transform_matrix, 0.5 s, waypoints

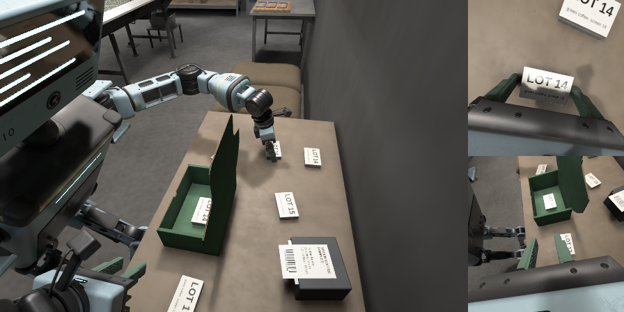R 434 -192 212, 1 69 -72, 100 -1 1, 33. L 645 385 16, 29 4 -96, 17 -99 1, 104. Base. Camera 657 -321 625, -17 71 -68, 98 20 -3
right matrix: 0.003 1.000 0.013 0.434 0.724 -0.011 0.690 -0.192 0.690 0.007 -0.724 0.212; gripper: 0.033
left matrix: 0.943 0.169 0.286 0.645 0.163 -0.986 0.043 0.385 0.289 0.006 -0.957 0.016; gripper: 0.104
base: 0.000 0.000 0.000

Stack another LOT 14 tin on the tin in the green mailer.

left matrix: 0.943 0.169 0.287 0.645 0.164 -0.986 0.043 0.385 0.290 0.006 -0.957 0.015; gripper: 0.084
